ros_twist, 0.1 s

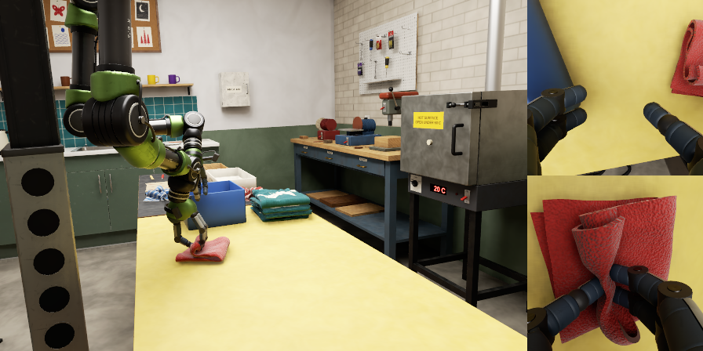R 267 -50 838, 34 -21 -92, 75 -53 40, 2, tips 0 -17 143, 12 2 146, -12 1 146. L 340 117 952, 10 -2 -100, -55 -84 -3, 52, tips 0 35 146, 12 -34 147, -12 -34 146. Base. Camera -111 -1113 1227, 49 86 -17, 86 -50 -4

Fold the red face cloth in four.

right_twist: {linear: {x: -0.014, y: 0.008, z: 0.000}, angular: {x: 0.00, y: 0.00, z: 0.00}}
right_gripper: {position: 0.000}
right_thumb: {thumb_x: 0.000, thumb_y: -0.150, thumb_z: 0.050}
right_index: {index_x: 0.000, index_y: 0.200, index_z: 0.050}
right_middle: {middle_x: 0.000, middle_y: 0.210, middle_z: 0.050}
left_twist: {linear: {x: 0.000, y: 0.000, z: 0.000}, angular: {x: 0.00, y: 0.00, z: 0.00}}
left_gripper: {position: 0.052}
left_thumb: {thumb_x: 0.000, thumb_y: 0.000, thumb_z: 0.000}
left_index: {index_x: 0.000, index_y: 0.000, index_z: 0.000}
left_middle: {middle_x: 0.000, middle_y: 0.000, middle_z: 0.000}
cmd_vel: {linear: {x: 0.000, y: 0.000}, angular: {z: 0.00}}
